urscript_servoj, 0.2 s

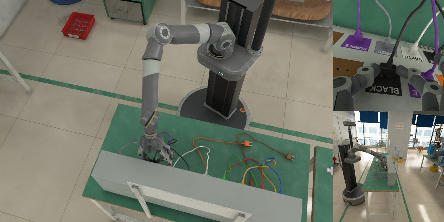R joints 32 61 57 86 -67 50 -103, 758 92 986, 28 22 -93, -59 81 2, 30, tips 0 -28 175, 30 95 176, 0 25 178, -30 94 176. Torso joints 843. Base. Camera 1091 554 2471, -35 -35 -87, -64 77 -5
servoj([0.5646, 1.0588, 0.9911, 1.5096, -1.1666, 0.8664, -1.7899])
rq_move(204)
set_thumb([0.000, -0.028, 0.175])
set_index([0.030, 0.095, 0.176])
set_middle([0.000, 0.025, 0.178])
set_ring([-0.030, 0.094, 0.176])
set_torso([0.843])
set_base([0.000, 0.000, 0.0000])

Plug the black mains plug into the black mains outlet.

servoj([0.5387, 1.0747, 0.9853, 1.4661, -1.1660, 0.8778, -1.8005])
rq_move(231)
set_thumb([0.000, 0.002, 0.162])
set_index([0.030, 0.094, 0.176])
set_middle([0.000, -0.020, 0.154])
